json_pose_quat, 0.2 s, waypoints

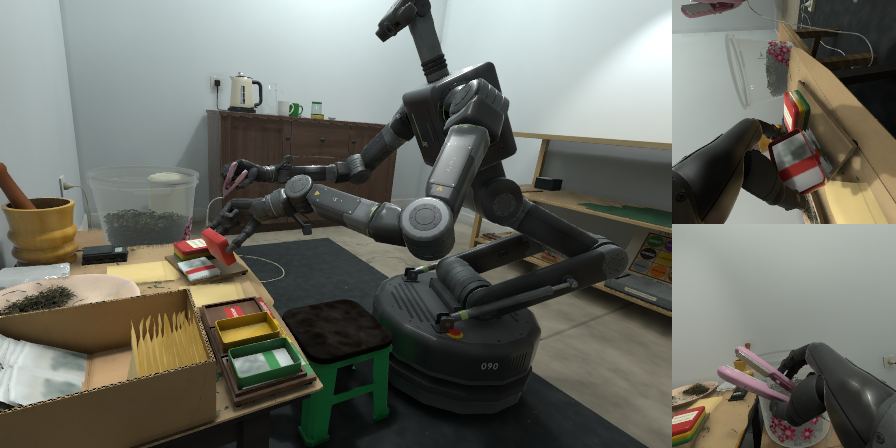R 752 -177 161, 44 79 -42, 78 -11 61, 36, tips 14 20 124, 24 72 126, 6 70 125, -10 41 61, -22 40 55. L 708 217 87, 66 49 -57, -61 79 -3, 89, tips 15 4 125, 23 -101 126, 6 -100 126, -10 -43 56, -22 -42 51. Base. Camera 538 1031 379, -11 -95 -28, -99 9 8
{"right": {"position": [0.752, -0.177, 0.161], "rotation": [0.088, -0.522, -0.662, -0.530], "gripper": 0.036, "thumb": [0.014, 0.020, 0.124], "index": [0.024, 0.072, 0.126], "middle": [0.006, 0.070, 0.125], "ring": [-0.010, 0.041, 0.061], "little": [-0.022, 0.040, 0.055]}, "left": {"position": [0.708, 0.217, 0.087], "rotation": [0.443, -0.291, 0.837, 0.139], "gripper": 0.089, "thumb": [0.015, 0.004, 0.125], "index": [0.023, -0.101, 0.126], "middle": [0.006, -0.100, 0.126], "ring": [-0.010, -0.043, 0.056], "little": [-0.022, -0.042, 0.051]}, "base": [0.000, 0.000, 0.000]}

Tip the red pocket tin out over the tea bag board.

{"right": {"position": [0.751, -0.178, 0.161], "rotation": [0.088, -0.521, -0.662, -0.531], "gripper": 0.022, "thumb": [0.016, 0.024, 0.124], "index": [0.024, 0.070, 0.125], "middle": [0.006, 0.068, 0.124], "little": [-0.021, 0.039, 0.057]}, "left": {"position": [0.709, 0.215, 0.085], "rotation": [0.448, -0.277, 0.838, 0.142], "gripper": 0.074, "thumb": [0.016, -0.017, 0.127], "index": [0.023, -0.090, 0.129], "middle": [0.006, -0.093, 0.126], "ring": [-0.010, -0.044, 0.055]}}
